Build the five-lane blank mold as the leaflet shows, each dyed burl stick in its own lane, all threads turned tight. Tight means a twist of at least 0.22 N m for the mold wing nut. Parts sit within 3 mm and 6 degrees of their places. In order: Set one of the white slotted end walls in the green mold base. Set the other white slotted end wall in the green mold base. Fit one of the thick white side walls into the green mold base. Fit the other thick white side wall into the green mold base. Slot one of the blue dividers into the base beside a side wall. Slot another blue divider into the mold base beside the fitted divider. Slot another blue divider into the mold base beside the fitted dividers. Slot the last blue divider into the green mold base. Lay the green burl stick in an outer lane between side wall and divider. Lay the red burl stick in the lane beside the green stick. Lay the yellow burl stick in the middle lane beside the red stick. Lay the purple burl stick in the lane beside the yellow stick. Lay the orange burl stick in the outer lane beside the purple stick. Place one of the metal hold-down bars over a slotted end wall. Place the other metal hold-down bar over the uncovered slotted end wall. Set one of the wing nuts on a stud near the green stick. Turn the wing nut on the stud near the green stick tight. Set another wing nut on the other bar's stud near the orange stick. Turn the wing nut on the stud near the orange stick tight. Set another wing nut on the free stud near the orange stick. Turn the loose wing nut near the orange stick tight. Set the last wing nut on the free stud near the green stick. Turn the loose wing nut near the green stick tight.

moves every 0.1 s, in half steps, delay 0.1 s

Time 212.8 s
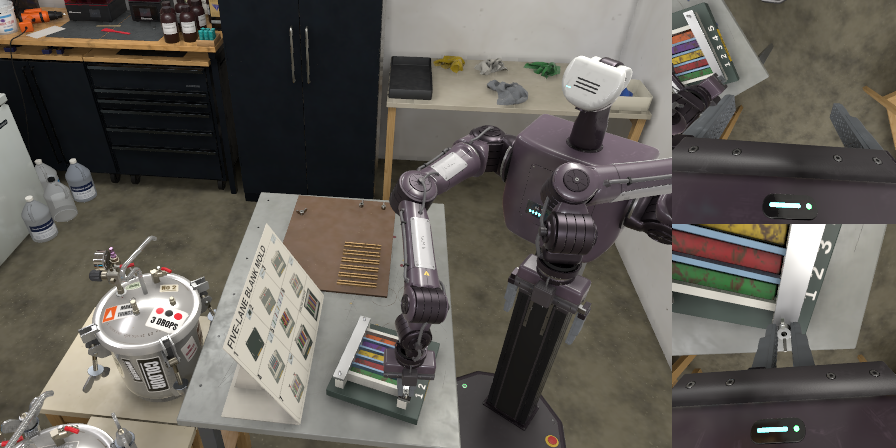C539 R539777432500600500598500480015e546685503 L592698414500600500575500433110e666626438

R503500504500608500529
R503500504500568500500
hold
hold
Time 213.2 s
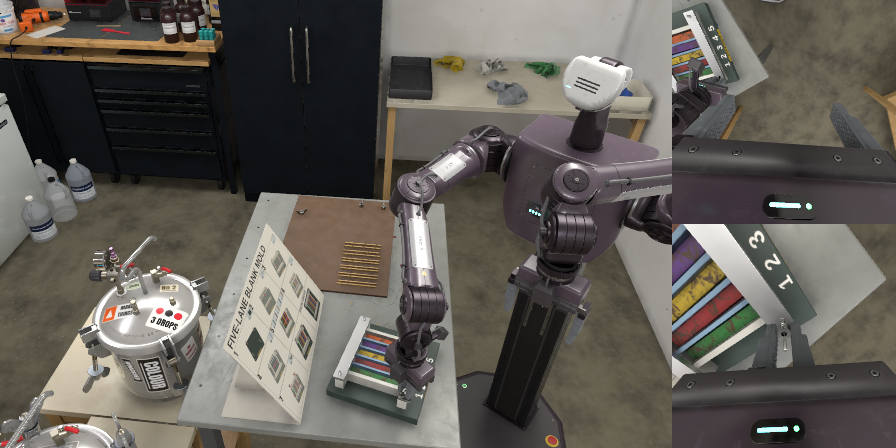C539 R539777432500600500559500419020e545687504 L592698414500600500575500433110e666626437

R503498504500500500500
hold
R507498503500498500500
R527498506500490500500
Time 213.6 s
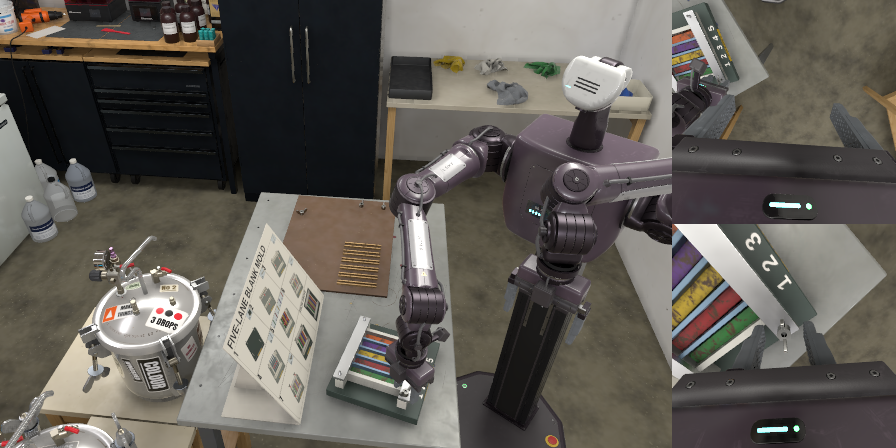C539 R539777432500600500558500419044e545687504 L592698414500600500575500433110e666626437

R550498507500482500500e503488493
R550498497500478500500e516478482
R540498482500478500500
R520498469500480500500
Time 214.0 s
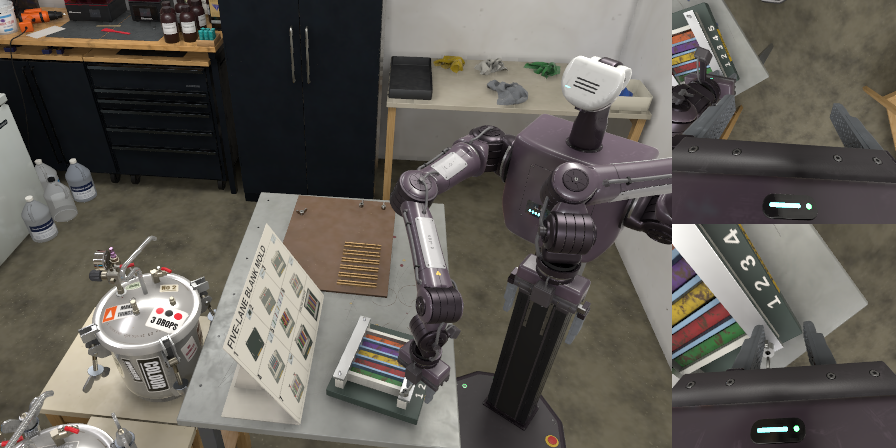C539 R547777432500600500569500427044e546685503 L592698414500600500575500433110e666626438

R501498464500480500500
R485500466500480500500
R476500471498478500500
R466498489498478500500
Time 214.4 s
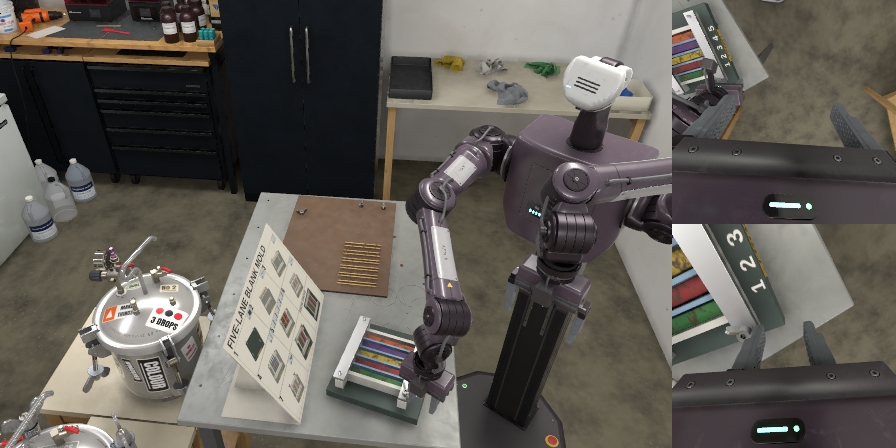C539 R547778424500600500579500439044e554685495 L592698414500600500575500433110e666626438

R464498513500480500500
R468498533500480500500
R478498546498480500500
R496498555500480502500
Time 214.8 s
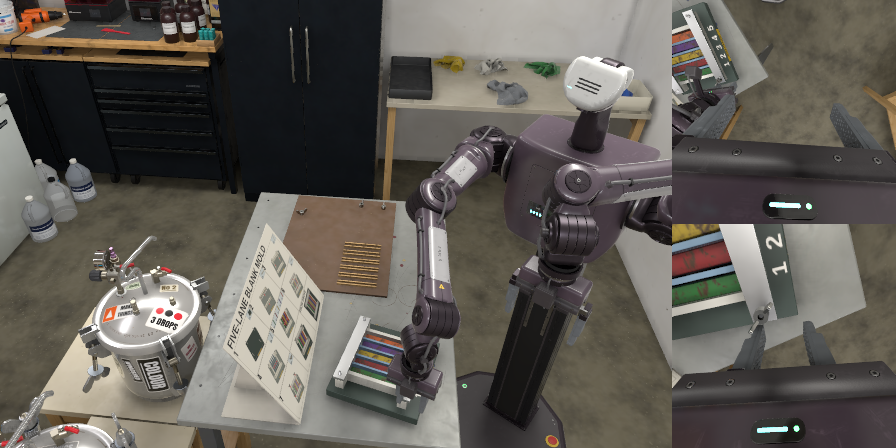C539 R540778426501600500588499453043e554685495 L592698414500600500575500433110e666626438

R512498557500480502500
R531498546500480500500e470484531
R541498532500480500500e486488516
R544498510502480500500e507494493
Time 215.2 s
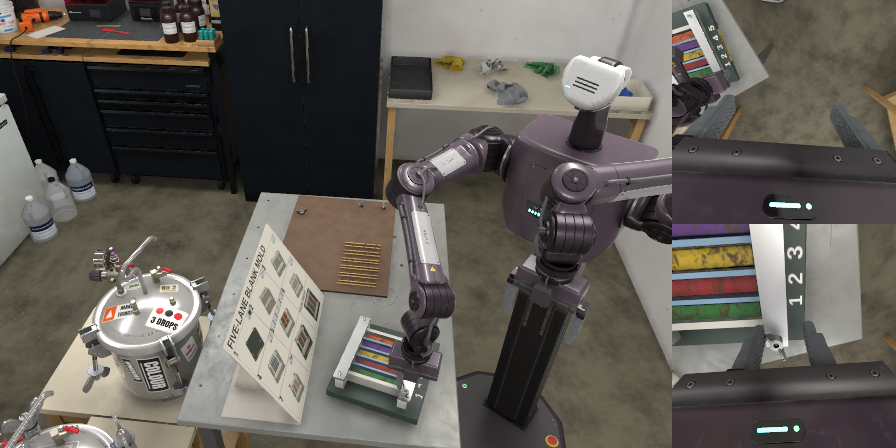C539 R543777436500600499594500467044e544681505 L592697414500600500575500433110e667626437

R543500490502480500500
R530498471500480500500
R511498462500480500500
R496498460500480498500
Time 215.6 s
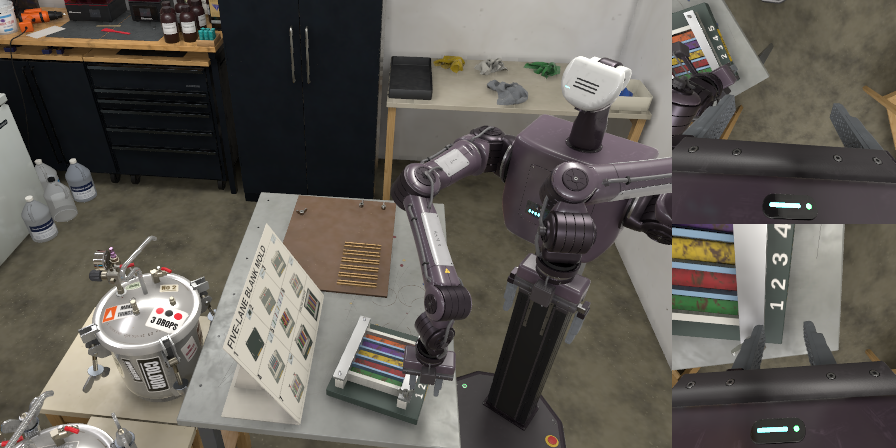C539 R550778432500600500598500482044e547680503 L592697414500600500574500433110e666627438

R487498464498480498500
R471498482498480500500
R460500502500480502500
R463500524500480502500
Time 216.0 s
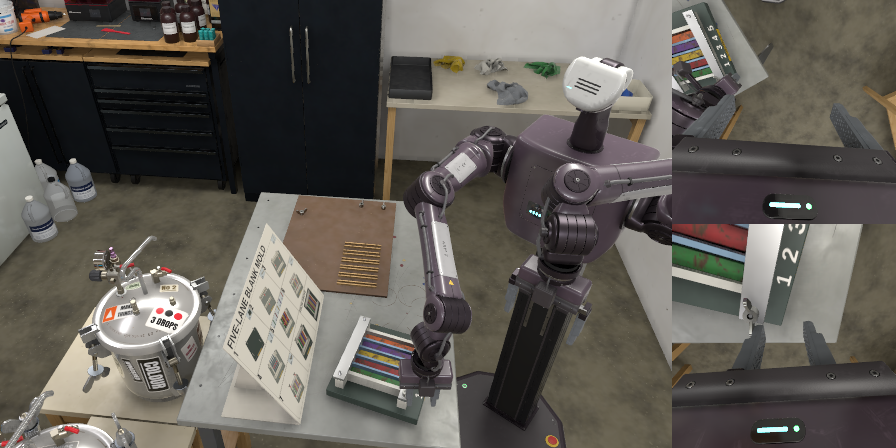C539 R546778426500600500600500497043e553681497 L592698414500600500575500433110e666627438

R472498542498480500500
R481498553500480500500
R492498558500480500500
R513500551500480500500
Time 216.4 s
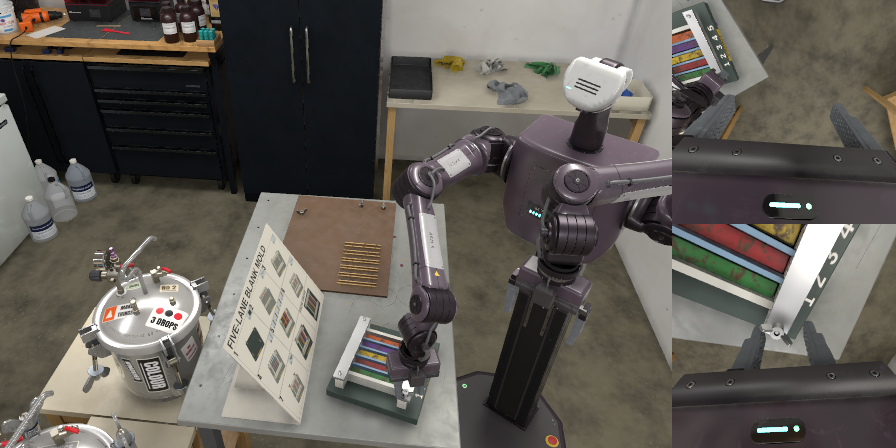C539 R540778434500600500599500513044e547679502 L592698414500600500575500433110e666627438

R531498536500480500500
R543498516500480500500
R544498498500480500500
R537498478502480500500
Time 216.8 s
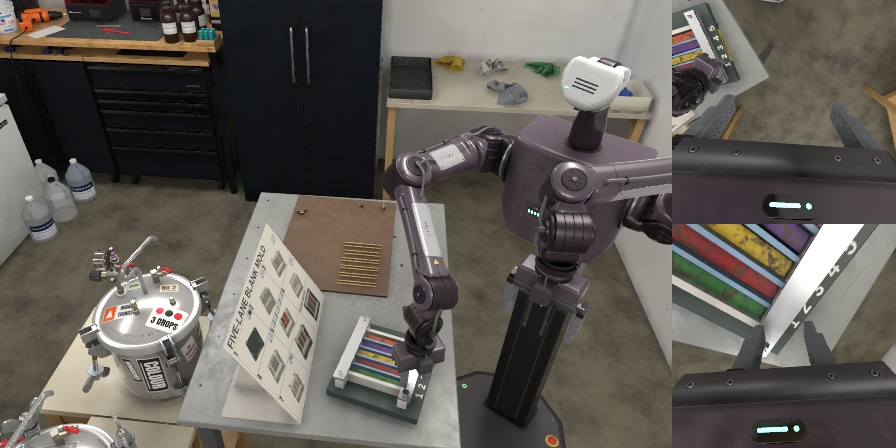C539 R546778440500600499596500529044e542676508 L592697415500600500574500433110e666626438

R525498466502478500500
R508498460500478500500
R493498463498480500500
R472500476498480500500
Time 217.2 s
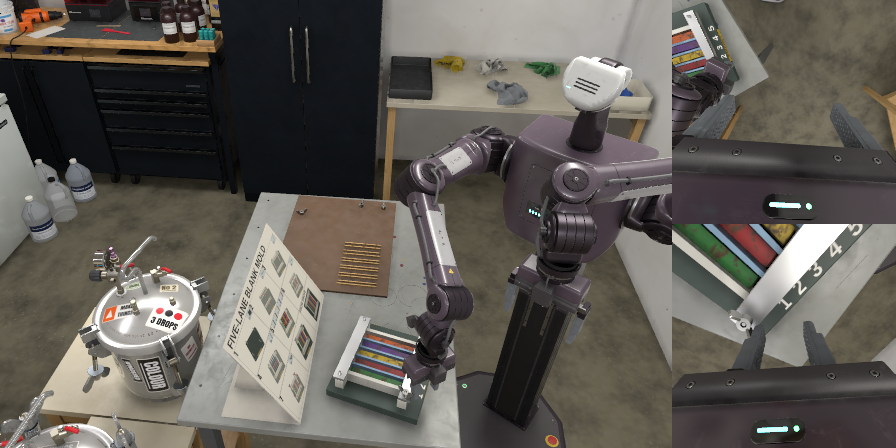C539 R550778432500600500590500544043e548677502 L592698414500600500575500433110e666627438

R460500492500480500500
R458500514500480500500
R462500534498480500500
R468498547498480500500
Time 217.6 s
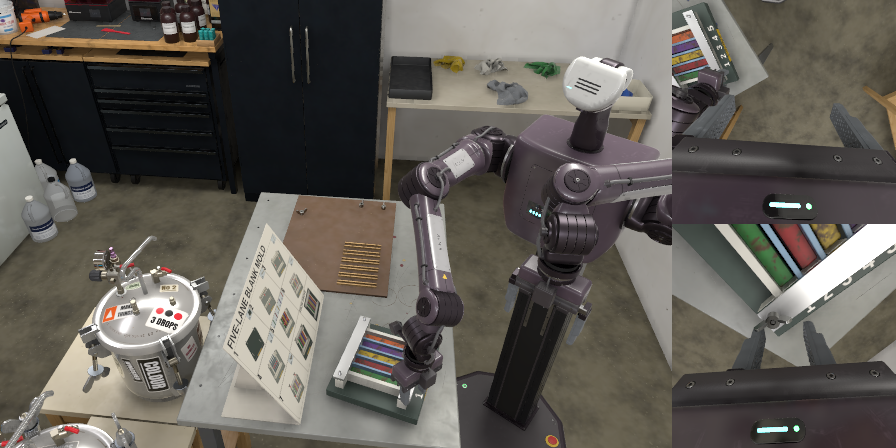C539 R542778431500600500582500557043e550677500 L592698414500600500575500433110e666627438

R477498552500480500500
R497498549500480500500
R520500542500480500500
R536498523500480500500
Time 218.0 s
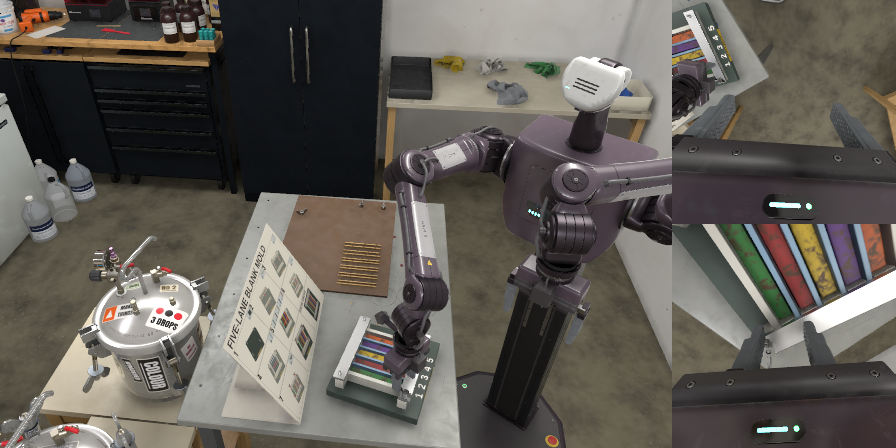C539 R539778441500600499572500570044e543674508 L592698414500600500575500433110e666627438

R543498504502480500500
R542498486502480500500
R537498474500480500500
R519498465498480500500
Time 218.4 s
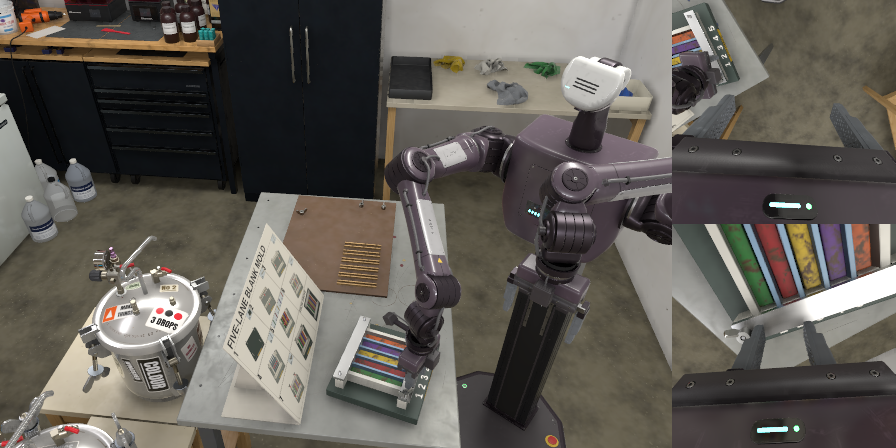C539 R547778441500600500560499580044e544672508 L592697415500600500574500433110e666626438

R497498462500480500500
R477498469500480500500e520526473
R465500481498478500500e506530487
R454500501498480500500e498520498
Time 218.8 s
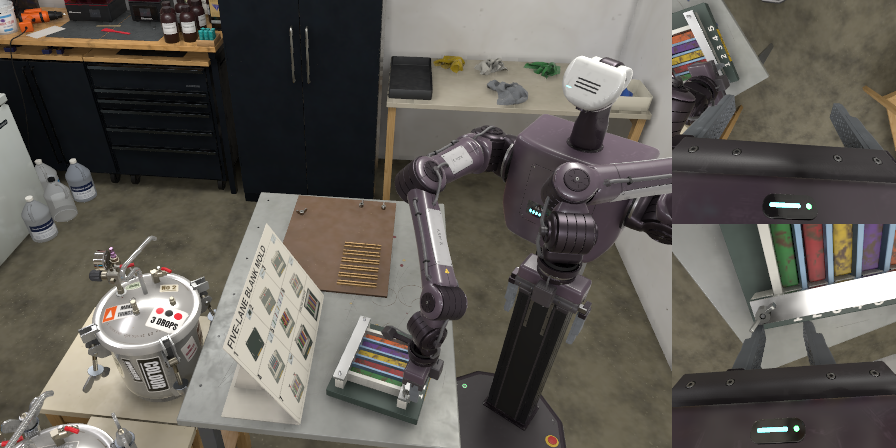C539 R545778433500600500547500588043e548675502 L592697414500600500575500433110e666626438

R455500513500474500500e493512505
R475498508500440500500e500512498
R499498496500406500500e512508486
R509498493500390502500e517508481
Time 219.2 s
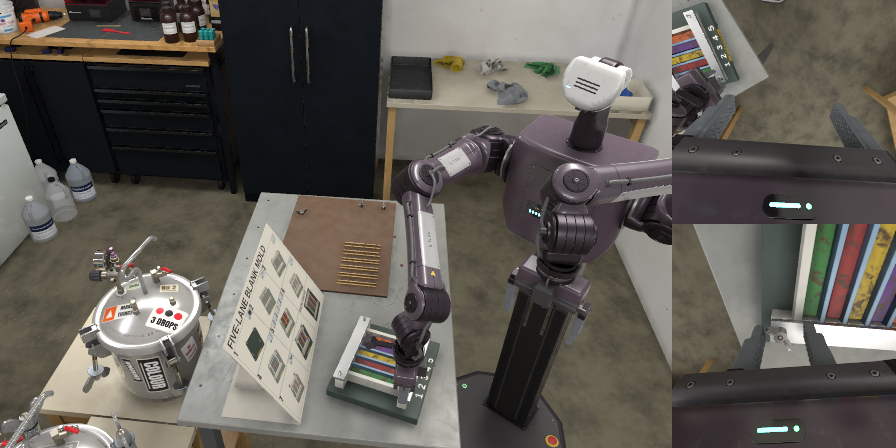C539 R538778433501600500512500599044e547677503 L592698414500600500575500433110e666626438

R506498497498394502460e509510491
R504498501500434500460
R503498504500478500460
R501498504
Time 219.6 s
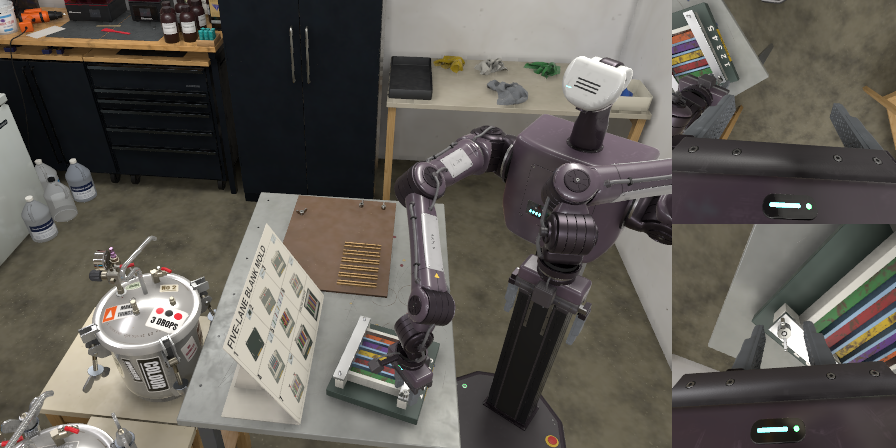C539 R539778432500600501452499588044e548678501 L592698414500600500575500433110e666626437

hold
R503500504500500500469
R503498504
hold
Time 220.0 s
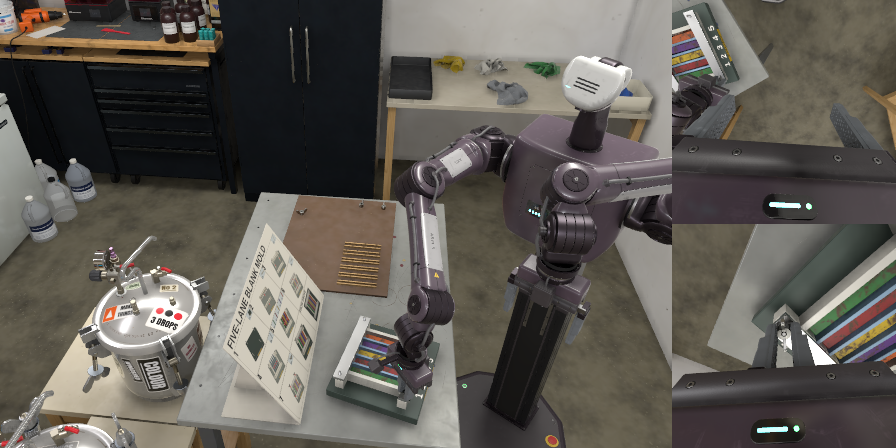C539 R539778432500600500452500588015e548677501 L592698414500600500575500433110e666626438

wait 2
R503498504500546500500
R503498504500590500500
R503498504500604500500
R503498504500606500500
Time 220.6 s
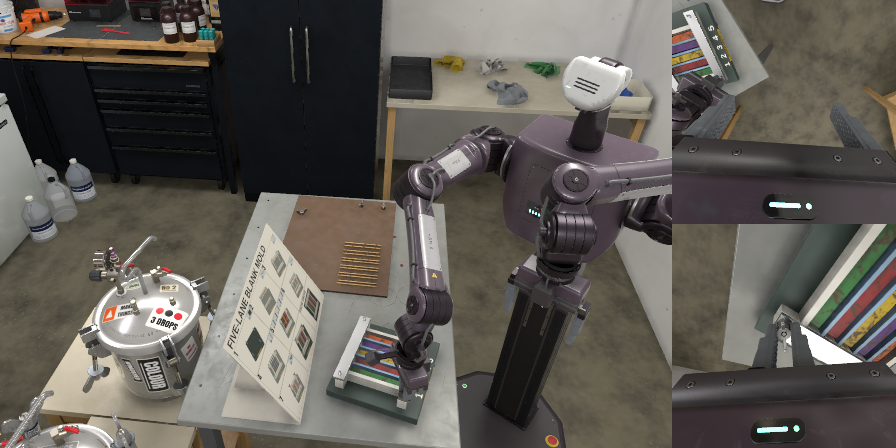C539 R539778432500600500484500599015e547680502 L592698414500600500575500433110e666626438

R503498504500606500500
R503498504500606500500
R503500504500606500500e507512493
R503500504500606500500e509500491
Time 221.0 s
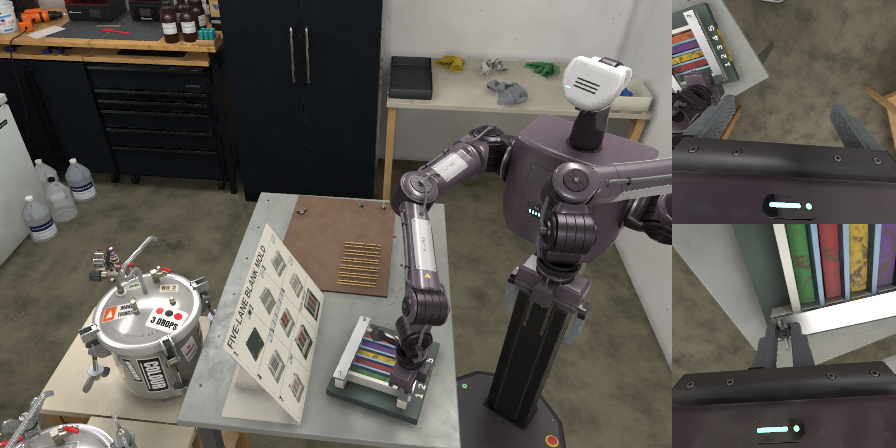C539 R539778432500600500561500580015e546686503 L592698414500600500575500433110e666626438

R503500504500606500500
R503500504500602500500e507508495
R503500504500578500500
R503498504500484500500
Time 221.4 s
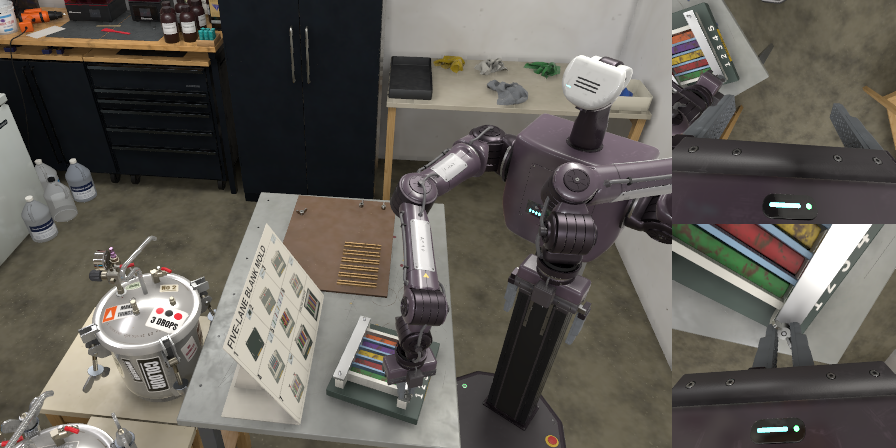C539 R539778432500600500599500514014e546686503 L592698414500600500575500433110e666626437

hold
hold
hold
hold
R502498502500498500512
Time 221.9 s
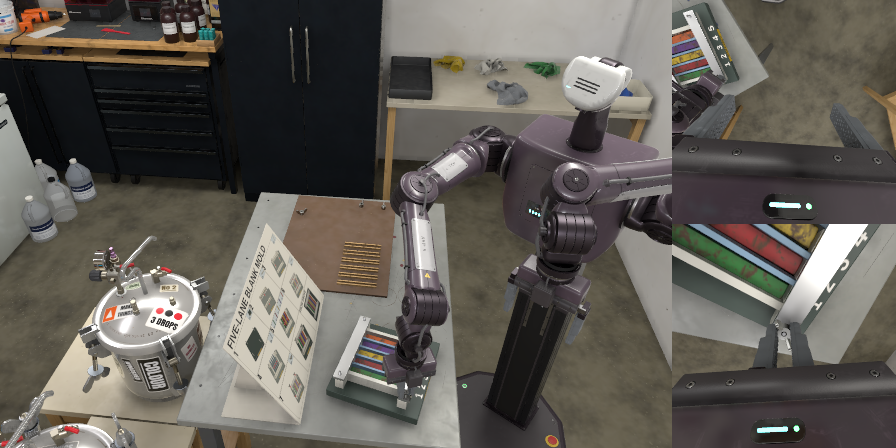C539 R539778432500600500598500520014e546685503 L592698414500600500575500433110e666626438

hold
hold
hold
hold
